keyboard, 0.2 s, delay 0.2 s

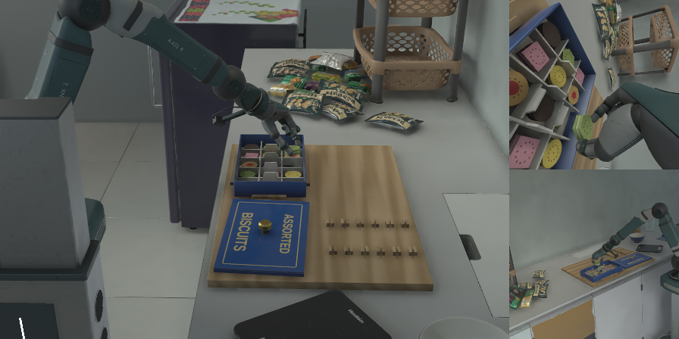R 84 695 1541, 52 82 -26, 44 0 90, 20, tips 15 22 124, 15 70 125, 6 44 69. Base. Camera 783, 0 44 90, 100 1 0

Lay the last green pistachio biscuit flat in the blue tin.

> f10 w1 x15
